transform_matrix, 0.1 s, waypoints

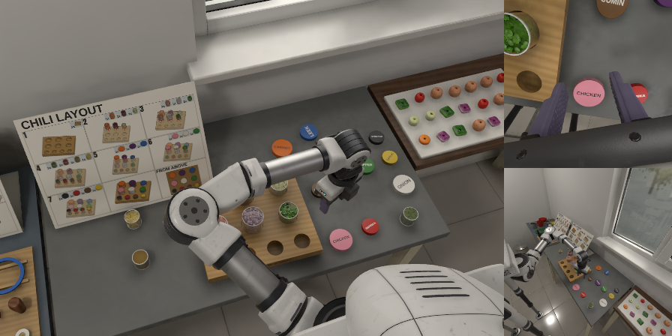R 590 -166 106, 0 0 -100, 38 -93 0, 48. Base. Camera 109 241 1165, 50 -20 -84, -33 -94 3
matrix: 0.926 0.377 0.003 0.590 0.377 -0.926 0.004 -0.166 0.004 -0.003 -1.000 0.106; gripper: 0.048
base: 0.000 0.000 0.000

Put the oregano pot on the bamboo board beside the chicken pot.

matrix: 0.922 0.386 -0.003 0.566 0.386 -0.922 -0.003 -0.239 -0.004 0.002 -1.000 0.096
